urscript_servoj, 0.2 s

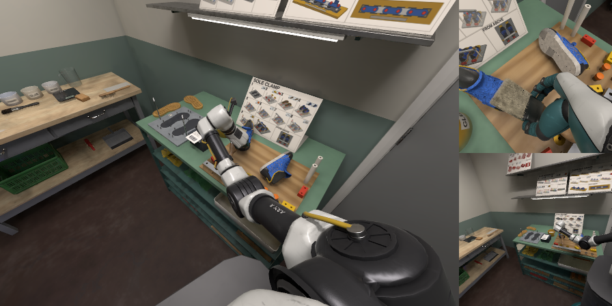R joints 44 5 62 -26 -103 140, 584 -387 122, 51 -13 -85, -70 -64 -32, 45, tips 15 16 125, 24 75 125, 6 76 125, -10 43 56, -22 42 51. Torso joints 415. Base. Head -30 45. Camera 67 -44 670, 61 -35 -71, -50 -87 0
servoj([0.7594, 0.0928, 1.0810, -0.4577, -1.7902, 2.4392])
rq_move(136)
set_thumb([0.015, 0.016, 0.125])
set_index([0.024, 0.075, 0.125])
set_middle([0.006, 0.076, 0.125])
set_ring([-0.010, 0.043, 0.056])
set_little([-0.022, 0.042, 0.051])
set_torso([0.415])
set_base([0.000, 0.000, 0.0000])
set_head([-0.5242, 0.7845])

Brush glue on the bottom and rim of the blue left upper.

servoj([0.8002, 0.0815, 1.0171, -0.4422, -1.8249, 2.5584])
rq_move(175)
set_thumb([0.017, 0.046, 0.117])
set_index([0.022, 0.059, 0.122])
set_middle([0.006, 0.062, 0.121])
set_little([-0.021, 0.042, 0.051])
set_base([0.000, 0.000, 0.0001])
set_head([-0.5223, 0.7844])
